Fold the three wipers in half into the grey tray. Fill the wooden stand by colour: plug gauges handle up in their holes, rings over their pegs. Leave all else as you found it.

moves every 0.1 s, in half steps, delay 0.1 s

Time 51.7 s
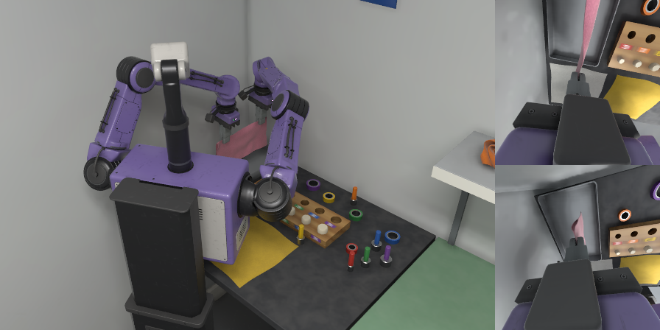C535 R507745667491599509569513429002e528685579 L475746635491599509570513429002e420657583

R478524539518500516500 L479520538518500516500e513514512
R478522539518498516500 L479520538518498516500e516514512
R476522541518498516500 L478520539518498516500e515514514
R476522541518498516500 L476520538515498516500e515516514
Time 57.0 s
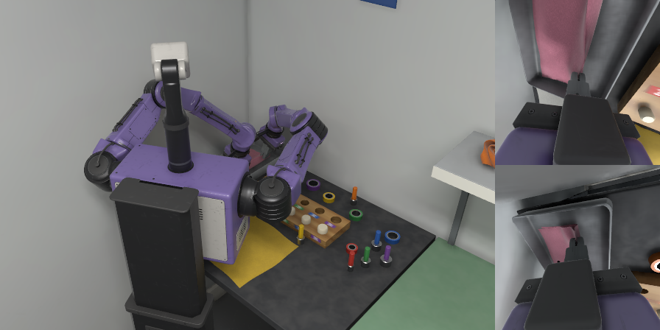C535 R513786669476594523567533433002e543703581 L481786637477595523567533433002e432682602

R509518490 L509518490e499516510
R507514493499500499500 L507512493
L504508496499500499500
R501504499
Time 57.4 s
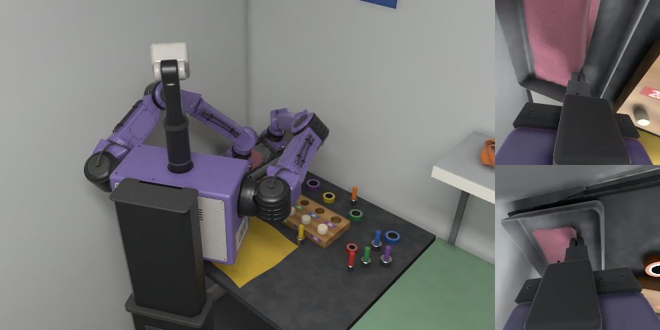C535 R514789668477595522567531433002e544704580 L483789636478595522568531433002e432684603

hold
hold
hold
R500500500500500500518 L500500500500500500518
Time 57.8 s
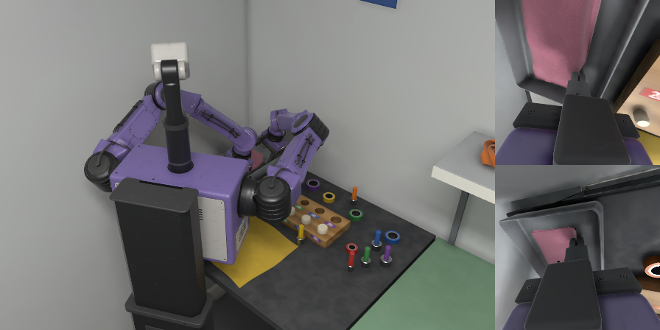C535 R514789667477595522567531433002e544704580 L483789636478595522568531433002e432684604

hold
hold
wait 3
R501494499 L501494499
R503488497499500499500 L503488497
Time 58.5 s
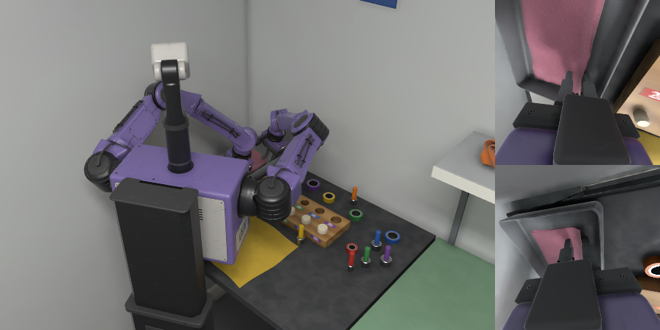C535 R514789668477595522567531433020e544704580 L483789636478595522568531433020e432684604

R504476496498500496500 L504476496499500499500
R504468493497500494500 L504468493497500497500
R504458493497500494500 L502460491496500496500
R502454491494500495500e490466496 L502454491494500495500
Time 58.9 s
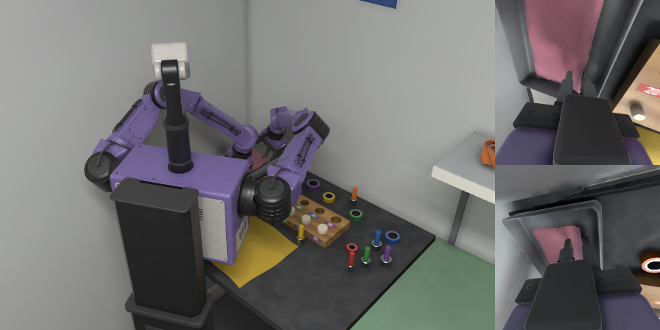C535 R515785667479596521568529433020e544700580 L483785635479596521568529433020e430681603

R500450492491500492500e480464498 L500450492493500493500
R494450492488500489500e470466503 L497450492490500491500
R490450493487500488500 L491450492488500489500
R488450495487500488500 L488452495487500488500
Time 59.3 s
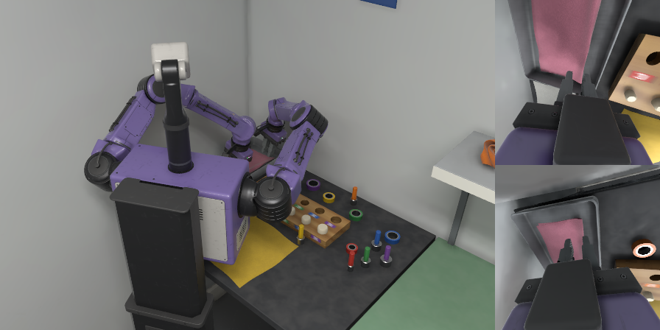C535 R514777665484597516569523431020e540694580 L483777634484597517569523432020e424677603

R488454495488500489500 L488456495487500488500
R490458493491500489500 L488460495488500489500
R491468495491500492500 L491468495491500492500
R493476496493500493500 L494476495494500495500e472496507
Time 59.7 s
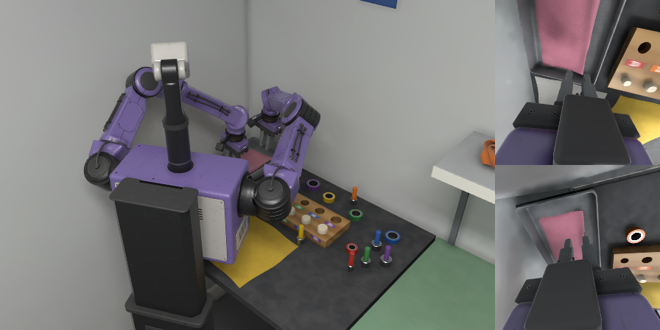C535 R513769664490599510570514430020e535691580 L481770633491599510570514430020e416673604

L497486497
hold
L500498500
hold
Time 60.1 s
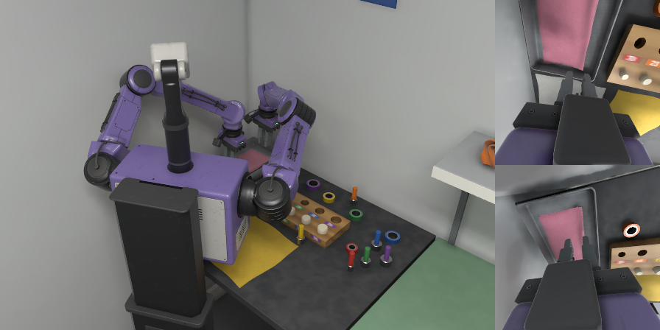C535 R512767664493599507571510430020e534691581 L481767633492599508571511430020e414673605

hold
hold
Le508492491
Le523480475
Le535468459
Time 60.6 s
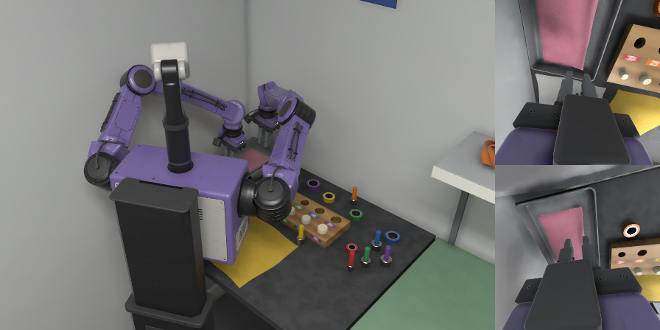C535 R512767664493599507571510430020e534691581 L481767632492599508571511430020e416672604

Le545466449
Le541472453
hold
hold
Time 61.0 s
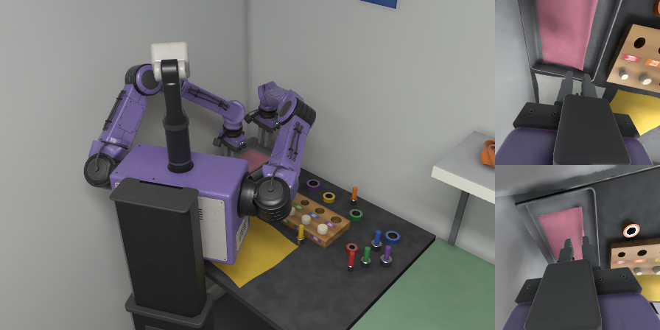C535 R512767664493599507571510430020e534691581 L481767632492599508571511430020e422667596

hold
hold
hold
hold
B495500500
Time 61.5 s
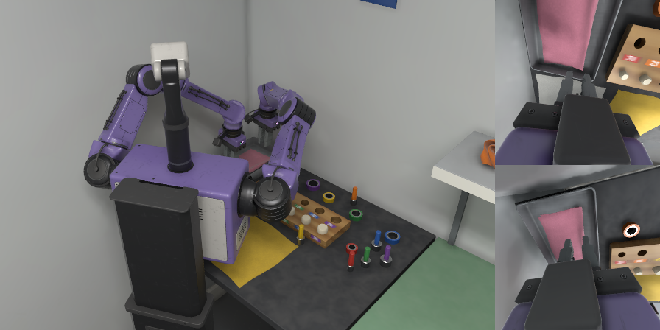C535 R512767664493599507571510430020e534691581 L481767632492599508571511430020e422667596

B484500500
B469500500
L497494492500500500500 B455500500
B446500500
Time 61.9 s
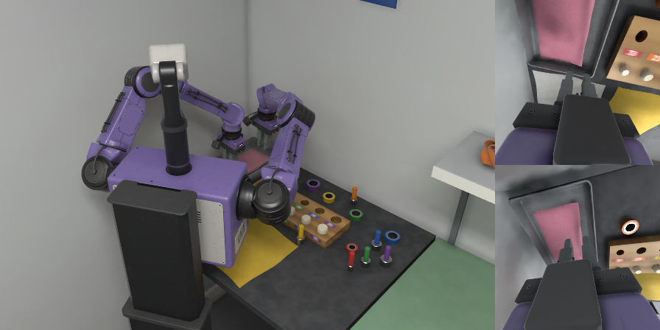C535 R510768657492599507571510430020e530691570 L479768625492599507571511430020e419667585

B442500501
B445500501
B452500501
B464500500
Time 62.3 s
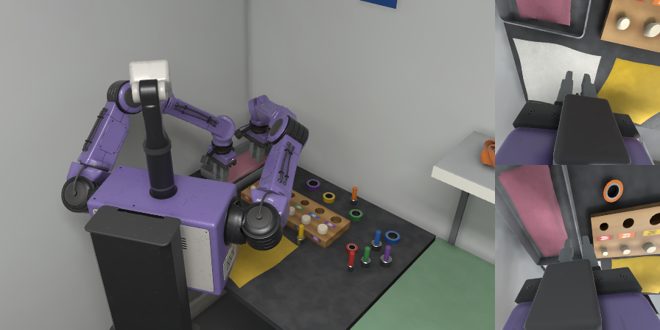C535 R502767632493599508571510430020e524691548 L471767601492599508571511430020e412667563

B479500500
hold
hold
hold
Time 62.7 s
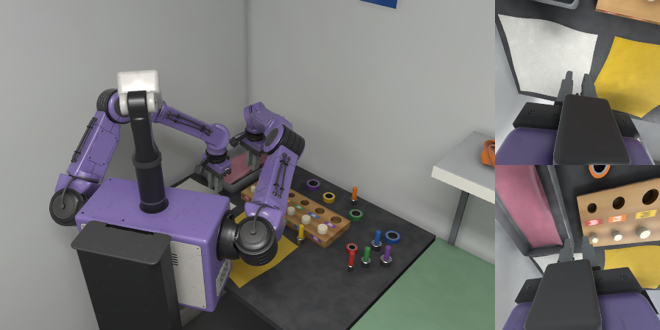C535 R500767625493599508571511430020e522691542 L469767593492599508571511430020e411667557

hold
hold
R498496496
hold
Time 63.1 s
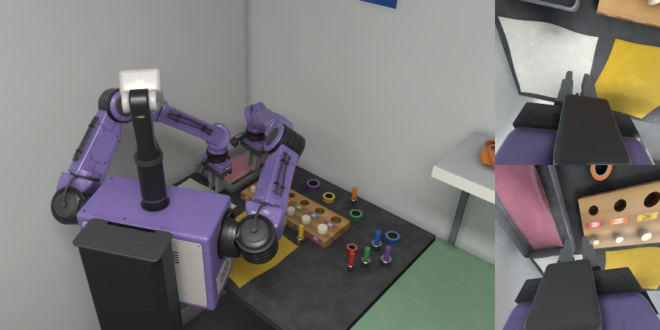C535 R500767626493599507571510430020e522691543 L469767594492599508571511430020e411667558

hold
hold
hold
R491502498500500500540 L490502496500500500540
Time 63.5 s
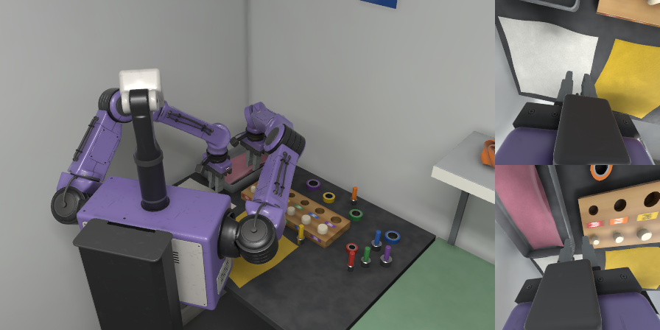C535 R501767626493599507571510430020e522691542 L469767594492599507571511430020e411667558

R481506496499500499540 L479506494499500499540
R464512494499500499538 L460512490499500499532
R450514492497500497500 L446514488497500497500
R437518488497500497500 L433518484496500496500
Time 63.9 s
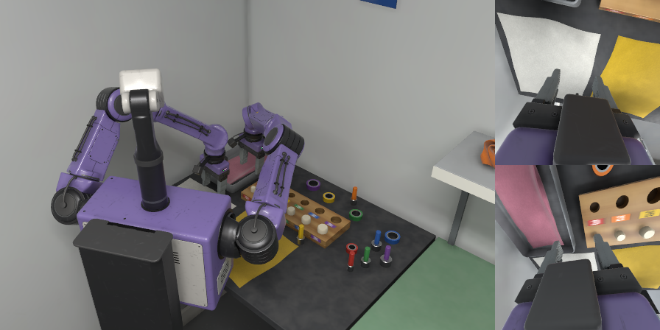C535 R497768625493600507571510430064e520691543 L465768593493599507571510430064e407665557

R427522485496500496500 L424520482
R422524485496500496500 L419524482496500496500
R419524485496500496500 L419524482496500496500
R419524482 L419524482496500496500
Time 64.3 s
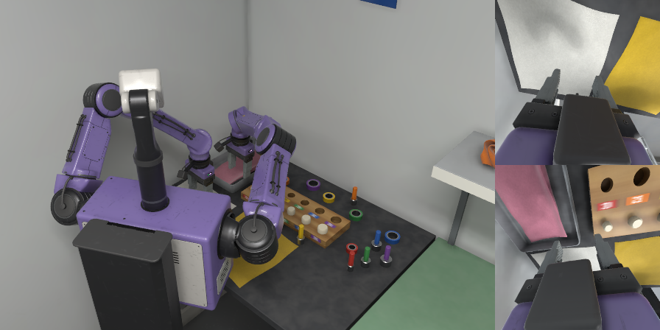C535 R485772623496600504571506430064e513692545 L453772590495600505571507430064e398662557

R419524482497500497500 L419524482496500496500e439492504
R419524482496500496500 L419524482496500496500
R420524483496500496500 L420524483496500496500
R424522485 L426522483496500496500
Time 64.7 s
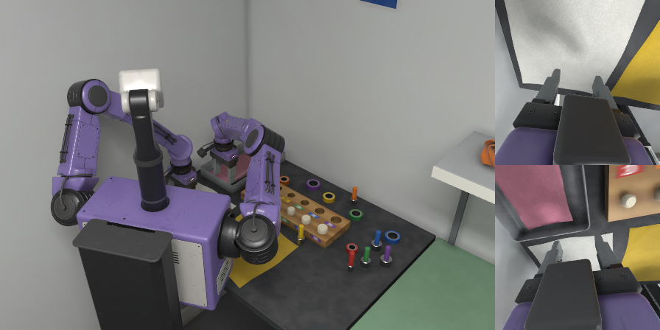C535 R471776620498600502571503430064e505695547 L439776587498600502571503430064e388660558

R434520486497500497500e451514503 L434520486
R449516488 L449516488497500497500
R461512492 L463512490
R477506495499500499500 L477506495
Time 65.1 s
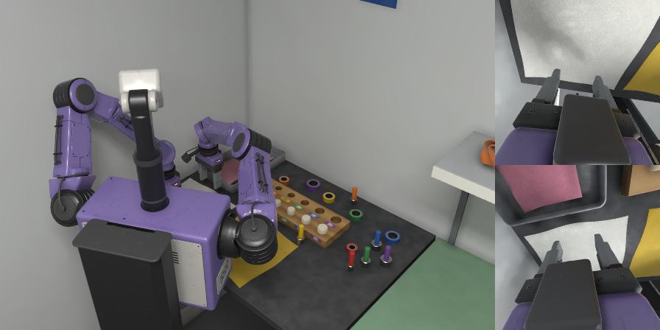C535 R461779617499600500571501430064e498697547 L428779585500600501571500430064e381660557

L490504496
hold
hold
hold
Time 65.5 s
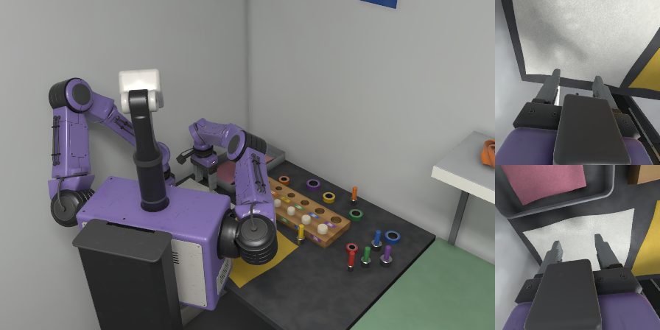C535 R459780617500600500571500430064e497698547 L426780584500600500571500430064e380660557

R500508500 L500506500
R500516500 L500514500
R500528500 L500526500
R501536499 L501536501499502501500
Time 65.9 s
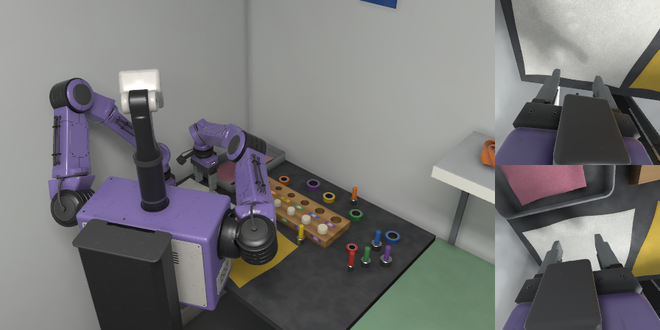C535 R459781617500600500571500430064e497699548 L426781584500600500571500430064e381661558

R501542499 L501542501
R500542500 L501542501
R499536499 L501536499
R499528499 L501528499
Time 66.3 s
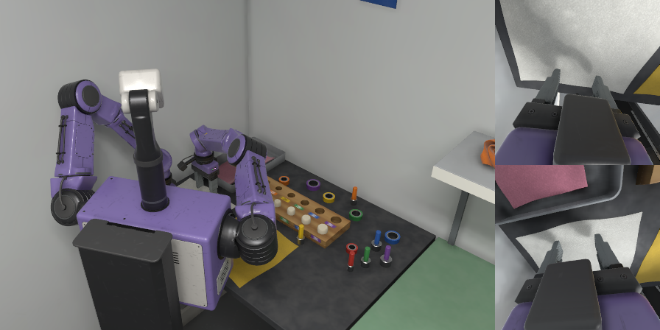C535 R459788617500600500571500430064e496703549 L426788585499600499571500429064e386664562

hold
R500508500
hold
hold
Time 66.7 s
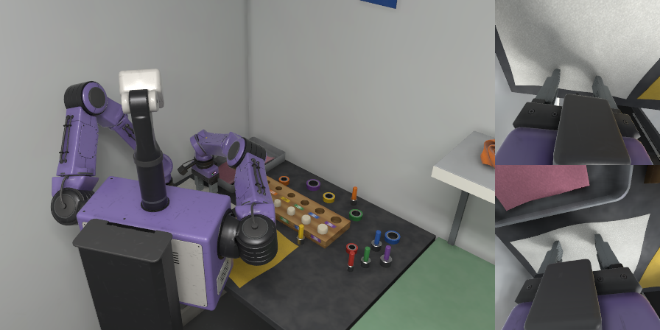C535 R459791617500600500571500430064e496705549 L427791585500600500571500429064e387665563

hold
L500500500
R500502500 L500502500
R500504500 L500506500
R500506500 L500508500
R500506500 L500508500
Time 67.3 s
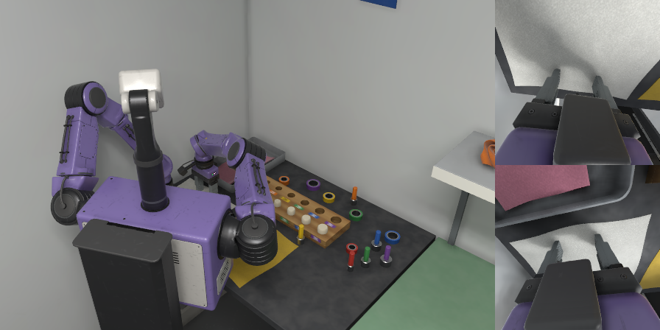C535 R459792617500600500571500430064e496705549 L427792585500600500571500429064e388665563

hold
hold
R500506500500500500492 L500504500500500500492
L500506500
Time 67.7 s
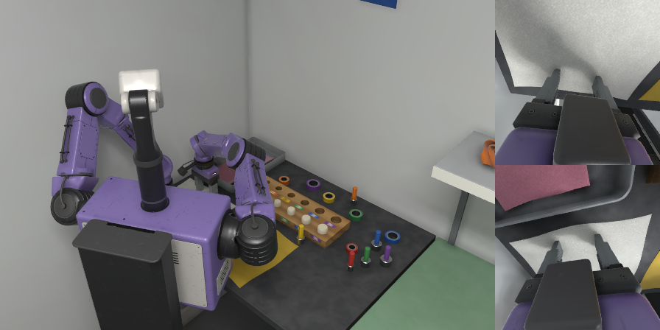C535 R459792617500600500571500430056e496705549 L427792585500600500571500429062e388666563

R501506499500500500492
R500508500 L499506501500500500492
R500508500500500500492
L499506501500500500492
